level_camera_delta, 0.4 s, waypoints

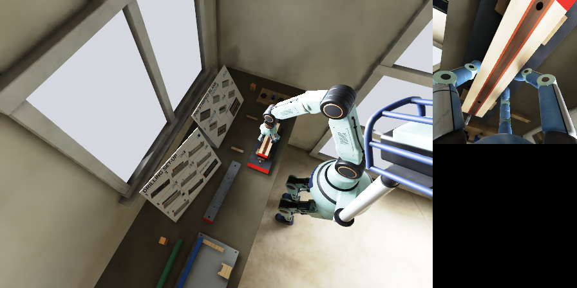R 270 1196 679, 4 100 0, -91 4 41, 52, tips 0 -52 147, 18 14 144, -23 14 144. Base. Camera 1238, -3 88 47, 100 3 0

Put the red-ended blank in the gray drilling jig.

R500505500500500500485t500523497i502486497m498489498 B500500500
